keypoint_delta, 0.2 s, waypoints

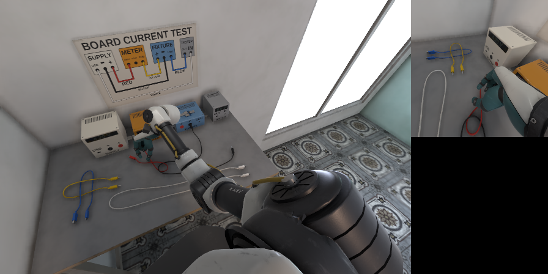R -258 609 421, -9 89 -45, -94 8 34, 12, tips 15 27 125, 15 65 125, 7 44 75, -10 40 66, -21 39 60. Base. Head -40 49. Camera 685, 0 75 66, 100 0 0

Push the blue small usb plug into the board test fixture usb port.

R470505482516501503521498486t500500500i500500500m500500499r500500500l500500500 B500500500
